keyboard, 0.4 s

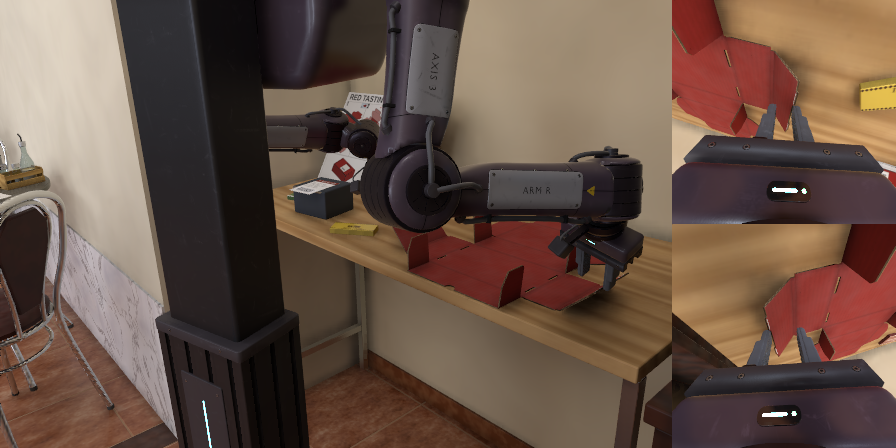R 409 418 864, 21 88 43, -58 -24 78, 36. L 143 418 1212, 46 88 9, -61 24 75, 22. Base. Camera 481, -2 33 94, 100 6 0

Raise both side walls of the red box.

R> s1 x36 L> r1 s2 x22 B 0 0 -0.1
